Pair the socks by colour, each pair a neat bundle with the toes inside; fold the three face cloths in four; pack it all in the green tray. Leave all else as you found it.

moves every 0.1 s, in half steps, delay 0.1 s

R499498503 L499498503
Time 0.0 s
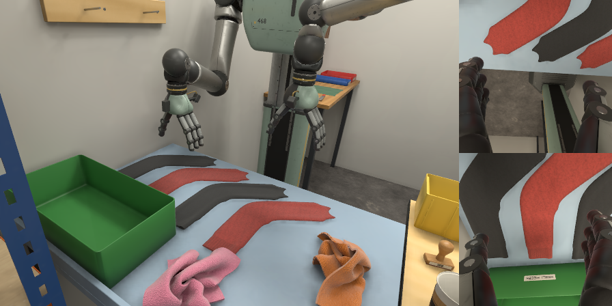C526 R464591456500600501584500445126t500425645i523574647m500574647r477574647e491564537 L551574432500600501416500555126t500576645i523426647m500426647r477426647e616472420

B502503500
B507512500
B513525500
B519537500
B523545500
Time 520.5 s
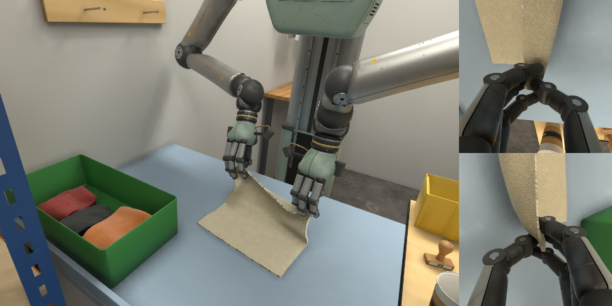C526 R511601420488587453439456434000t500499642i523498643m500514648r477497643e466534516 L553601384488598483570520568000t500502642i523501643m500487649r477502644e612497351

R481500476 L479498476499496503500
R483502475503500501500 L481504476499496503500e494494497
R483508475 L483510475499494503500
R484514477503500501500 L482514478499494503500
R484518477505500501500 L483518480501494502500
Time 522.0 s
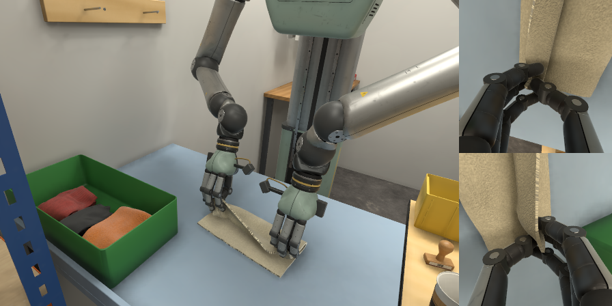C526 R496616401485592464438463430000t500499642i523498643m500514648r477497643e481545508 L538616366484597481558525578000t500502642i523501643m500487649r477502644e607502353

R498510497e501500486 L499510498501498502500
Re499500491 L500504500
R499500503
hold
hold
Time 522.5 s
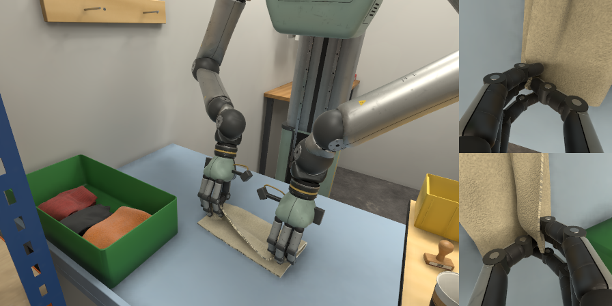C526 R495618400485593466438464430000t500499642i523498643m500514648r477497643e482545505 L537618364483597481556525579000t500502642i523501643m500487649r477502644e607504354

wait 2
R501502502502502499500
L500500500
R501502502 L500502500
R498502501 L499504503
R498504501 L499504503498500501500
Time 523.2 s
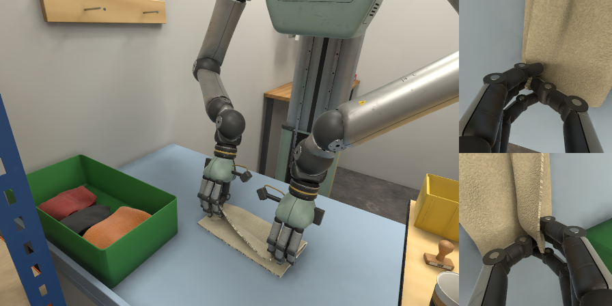C526 R495619400485593467438465430000t500499642i523498643m500514648r477497643e483545505 L537619364483597481556525579000t500502642i523501643m500487649r477502644e607504354

hold
R501500502
hold
R501500502
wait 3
L500500500
hold
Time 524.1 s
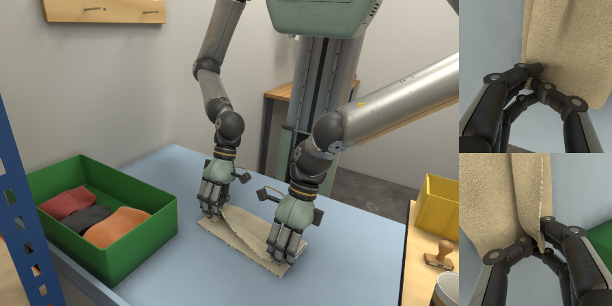C526 R495620400485593466438465430000t500499642i523498643m500514648r477497643e483545505 L537619364483596480556526579000t500502642i523501643m500487649r477502644e606504354

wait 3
R500498500t500507496i500501500m500488496r500502500 L500498500t500492496i500499501m500514495r500499500
R497498499t500501499i500505502m500490497r500505502 L499498498t500498499i500496502m500511496r500496501
R496496498t500491502i500512503m500496499r500513503 L498496497t500508502i500490503m500504498r500489503
R498496497t500492503i500510503m500494499r500510503 L498496497i500492503m500506498r500492503
R498496497t500489503i500512503m500497498r500510502 L498498497t500511503i500491502m500503498r500491503
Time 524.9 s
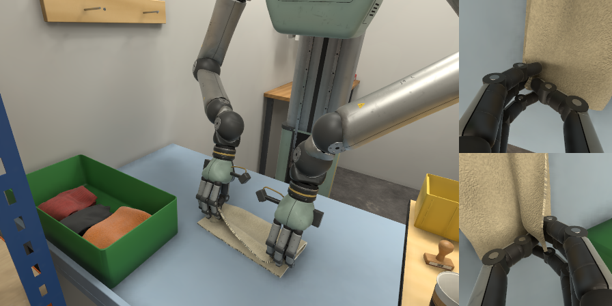C526 R495619400485593466438465430000t500498642i523499644m500514648r477499644e483545505 L537619364483596480556526579000t500502643i523499644m500487649r477500644e606504354

Ri500505501m500496498r500504501 L496498498i500497501m500505498r500497501
R497498499t500490501i500505500m500501498r500506500 L497496499t500510501i500495500m500500497r500495500
R496498498t500497500i500501500m500501500r500502500 L497496499t500504501i500498500m500501498r500498500
R496496498t500497500i500504500m500505501r500505500 L499498498t500504500i500495500m500496500r500495500
R499496498t500500499i500502501m500503501r500502501 L498498497t500500499i500497500m500497501r500497500
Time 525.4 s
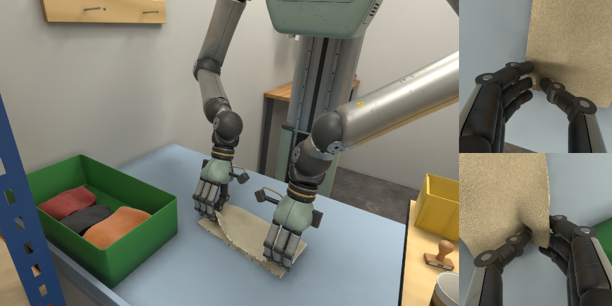C526 R494619399485593466438465430008t500484645i523512646m500510646r477511646e483545504 L536619362483596480556526579007t500515645i523490646m500490645r477490646e606504354

R499496498t500497499i500505500m500506500r500505500 L498496497t500503499i500495500m500494501r500494500
R496496498t500493500i500507500m500508500r500508500 L496496498t500506500i500493500m500492501r500492500
Rt500492500i500509500m500509500r500509500 Lt500508500i500491500m500490500r500491500
hold
Ri500504500
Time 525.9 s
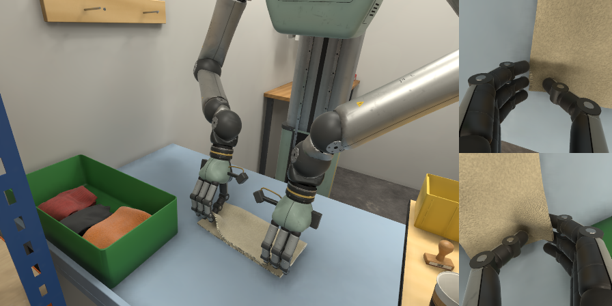C526 R493618398485593466438465430021t500480645i523519647m500519646r477519647e484546504 L535619361483596480556526579020t500520645i523482647m500482647r477481647e605504354

Lm500498500
hold
hold
R496494500498500501500 L502494496
R489488502 L506488490
R486482504498498501500 L510480485501506497500
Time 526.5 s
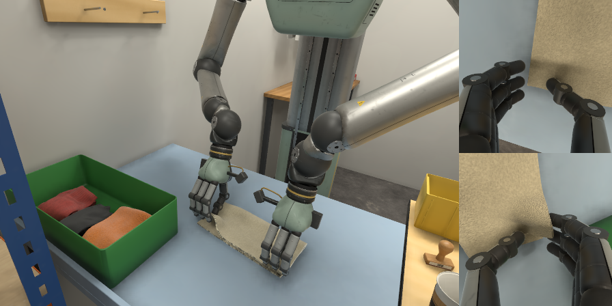C526 R492618398485593466438464430029t500476645i523522647m500522647r477523647e483546504 L535618361483596480556526579028t500524645i523478647m500478646r477478647e606503354

R486476504499496503500 L514476485500512496500e502474487
R488474503499494503500 L517472485499516494500
R493474504499490503500 L520472486499520491500
R498476504500486504500 L521472485499526491500
R501478502500482504500e492496498 L524474486500528493500
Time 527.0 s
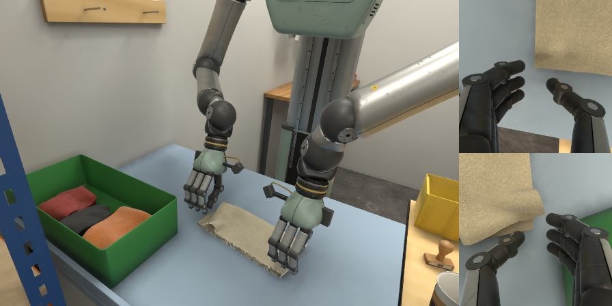C526 R489612398485592464443463427029t500476645i523523647m500522647r477523647e483545506 L539612356486597482568523570028t500524645i523478647m500478646r477478647e608497351

R502478499500482504500 L523474488500530493500
R503478501500480504500 L523474488499530491500
R505480501500480504500 L523474488499530491500
R508484502501482506500 L523476491499530491500
R512484500500482507500 L525478492499528491500
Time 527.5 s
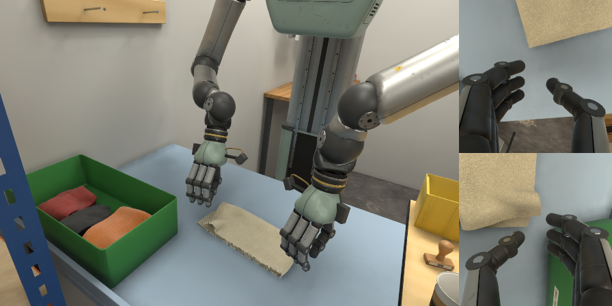C526 R490606398488592463459461418029t500476645i523523647m500522647r477523647e481544507 L546605353488598485586518548028t500524645i523478647m500478646r477478647e612489348

R515486498499480505500 L525478495500528493500e505470492
R516488500500482504500 L523478496500528493500e503472494
R519490500500484504500 L523482496500526493500
R518492499499486503500 L521486499500520493500
R513496499499490503500 L513488499500514496500
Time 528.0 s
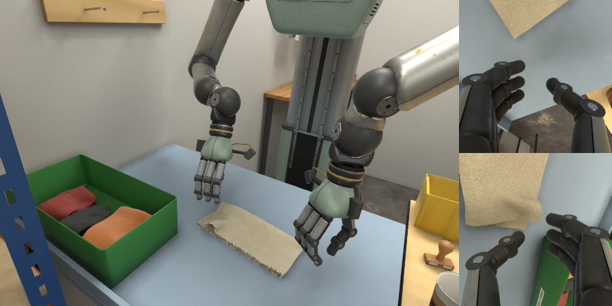C526 R494603397489591461474459413029t500476645i523523647m500522647r477523647e479543506 L551600351491599488596512526028t500524645i523478647m500478646r477478647e615482346

R507498500500494500500 L507494500501508497500
hold
hold
hold
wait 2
R497488502500496504500t500496500i500503500m500503500r500503500
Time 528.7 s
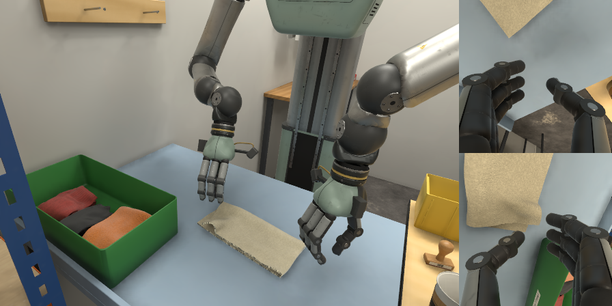C526 R495603397491591460478459411029t500476645i523523647m500522647r477523647e479544506 L553599351493599489598510519028t500524645i523478647m500478646r477478647e616481346

R489478502498492508500t500493500i500507500m500507500r500507500
R481468500498486513500t500490500i500510500m500510500r500510500
R476462498499482514500
R471460494499480517500t500494500
R466464494499478517500
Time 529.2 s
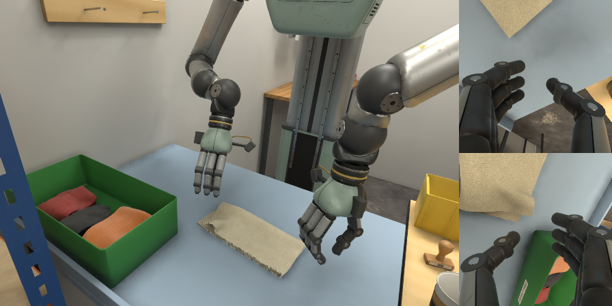C526 R491597396487590458491457410045t500468645i523531647m500531647r477531647e476542505 L553599351493599489598510519028t500524645i523478647m500478646r477478647e616481346

R462472495500478519500
R459480494501478518500
R453488491503478517500
R447494489506478515500
R442496488508480514500
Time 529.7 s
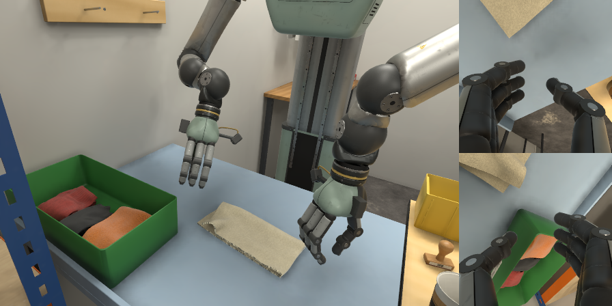C526 R480590394481588455517458411049t500466645i523533647m500533647r477533647e469539504 L553599351493599489598510519028t500524645i523478647m500478646r477478647e616481346

R439496487508480514500e473486474
R435494485508478514500
R435496485508480514500
R437498484508480514500
R439498483508478514500
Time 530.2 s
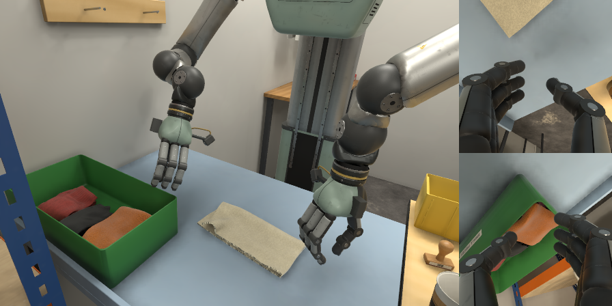C526 R465589390479588458537467413049t500466645i523533647m500533647r477533647e462535497 L553599351493599489598510519028t500524645i523478647m500478646r477478647e616481346

R442502481509478511500
R444510480511478507500
R446524476513476506500
R455536478514476504500 L501498502
R469540486513482502500
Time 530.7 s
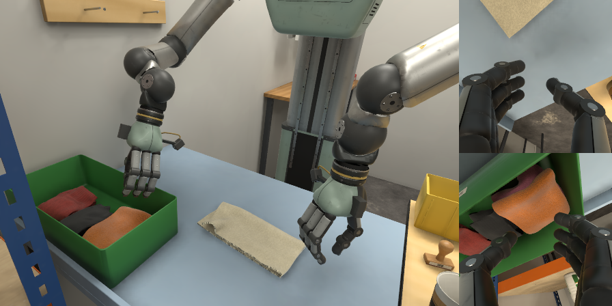C526 R448592384479590462559481422049t500466645i523533647m500533647r477533647e455529489 L553599351493599489598510519028t500524645i523478647m500478646r477478647e616481346

R485540495511488498500
R497536499508494498500
R501528502505498497500
R501514502
hold
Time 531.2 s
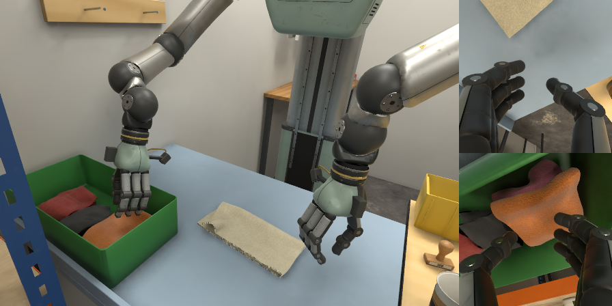C526 R443603382484594469567487427049t500466645i523533647m500533647r477533647e455528482 L553599351493599489598510519028t500524645i523478647m500478646r477478647e616481346

R501500502500500500500
hold
hold
R503500501
R502502499
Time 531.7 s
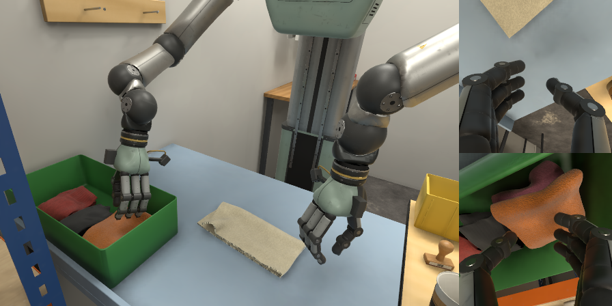C526 R443604382484594469567487427049t500466645i523533647m500533647r477533647e455528481 L553599351493599489598510519028t500524645i523478647m500478646r477478647e616481346

R499506498
R498510497
R499512498
R499512498
R500514500
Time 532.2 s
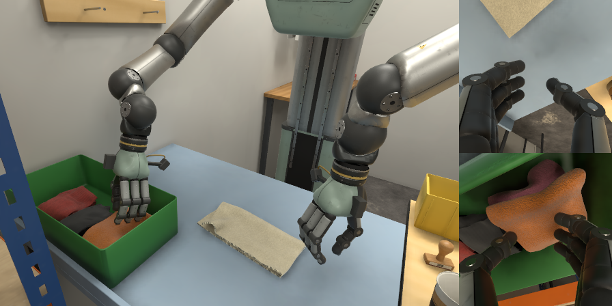C526 R443606381484594469567487427049t500466645i523533647m500533647r477533647e455528480 L553599351493599489598510519028t500524645i523478647m500478646r477478647e616481346

R500514500
R501514502
R501514502
R502514503
R502512503
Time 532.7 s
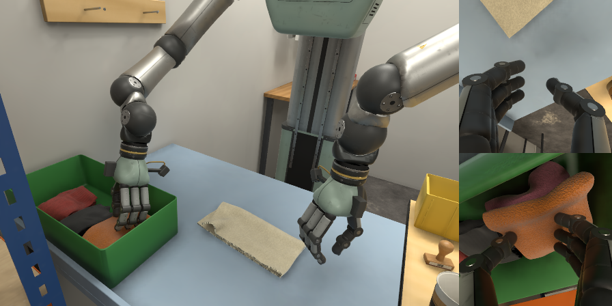C526 R443611380484594469567487427049t500466645i523533647m500533647r477533647e456528479 L553599351493599489598510519028t500524645i523478647m500478646r477478647e616481346

R503508505500500500500
R505502509
R505500513
R507498517i500501500
R509498515
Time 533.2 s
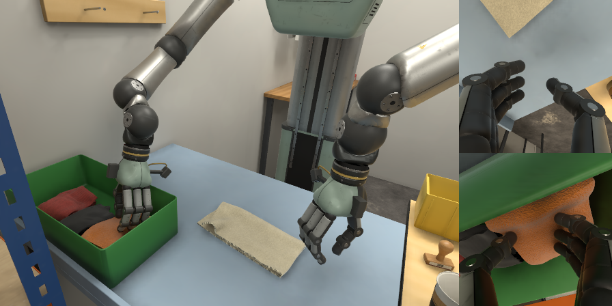C526 R444612382484594469567487427049t500466645i523533647m500533647r477533647e456529480 L553599351493599489598510519028t500524645i523478647m500478646r477478647e616481346

R507498512
R504498507
hold
hold
R502498503
R504498507t500499500i500499500
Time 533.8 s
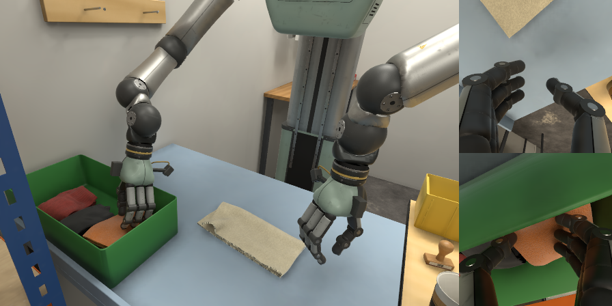C526 R445612384484594469567487427049t500466645i523534647m500533647r477533647e456529483 L553599351493599489598510519028t500524645i523478647m500478646r477478647e616481346

R506498510
R507498512
R508498514
R506498515502500499500
R504498511
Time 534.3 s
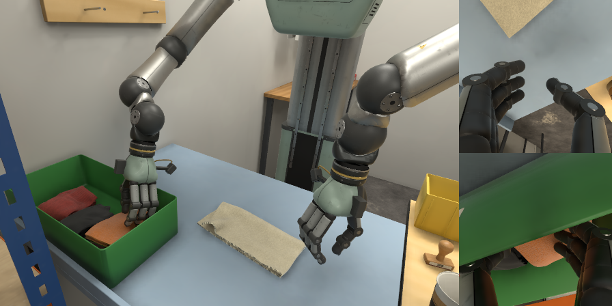C526 R446612386484594470567487427050t500465645i523534647m500533647r477533647e456529485 L553599351493599489598510519028t500524645i523478647m500478646r477478647e616481346

R504498507
Ri500498500
hold
hold
R499490503
R498480501498498501500
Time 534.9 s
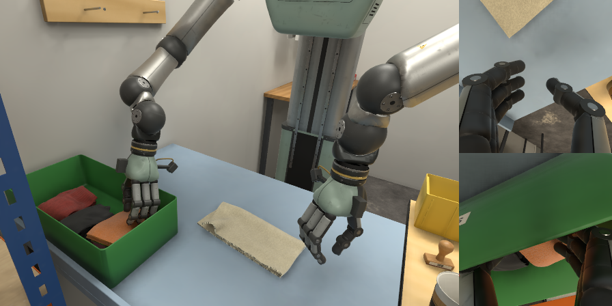C526 R447612387485594470567488427050t500465645i523533647m500533647r477533647e456530486 L553599351493599489598510519028t500524645i523478647m500478646r477478647e616481346

R497468499
R499460498498500501500i500499500
R502452496494500501500i500501500
R507448496490500503500
R510450497489500504500
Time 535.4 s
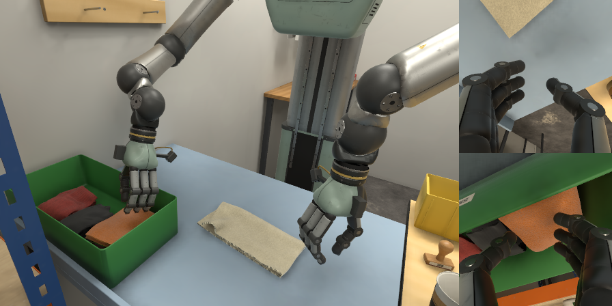C526 R446602386484593467567486428050t500465645i523532647m500533647r477533647e454528487 L553599351493599489598510519028t500524645i523478647m500478646r477478647e616481346

R511456496489500504500
R516468495492500502500
R518478494496500500500
R522482494497498499500
R528484497
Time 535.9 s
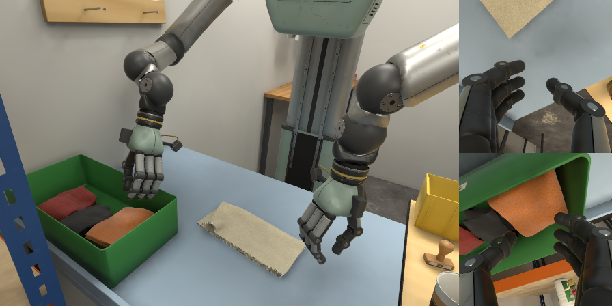C526 R450593384482590460568482429050t500465645i523533647m500533647r477533647e453528491 L553599351493599489598510519028t500524645i523478647m500478646r477478647e616481346

R534484498499498498500
R539484500
R545488501497498499500
R551490500496498498500
R555492502
